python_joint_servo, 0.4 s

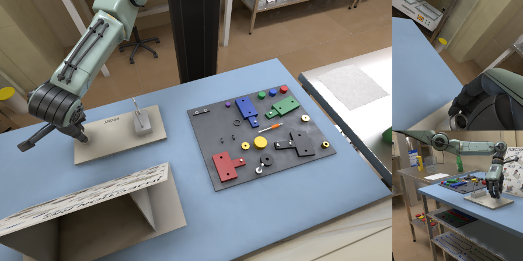R joints 8 51 31 -33 -100 117, 689 -202 65, 0 0 -100, -58 -82 0, 27, tips 19 32 148, 31 79 150, 8 77 150, -13 52 68. Torso joints 751. Base. Camera 936 246 600, -51 -14 -85, -20 98 -4
arm.servo_j([0.134, 0.885, 0.548, -0.573, -1.739, 2.045])
arm.gripper.move(0.027)
arm.move_thumb(0.019, 0.032, 0.148)
arm.move_index(0.031, 0.079, 0.150)
arm.move_middle(0.008, 0.077, 0.150)
arm.move_ring(-0.013, 0.052, 0.068)
torso.move(0.751)
base.move(0.000, 0.000, 0.000)

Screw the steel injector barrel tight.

arm.servo_j([0.128, 0.784, 0.750, -0.610, -1.742, 1.869])
arm.gripper.move(0.034)
arm.move_thumb(0.019, 0.028, 0.148)
arm.move_index(0.031, 0.083, 0.150)
arm.move_middle(0.008, 0.082, 0.150)
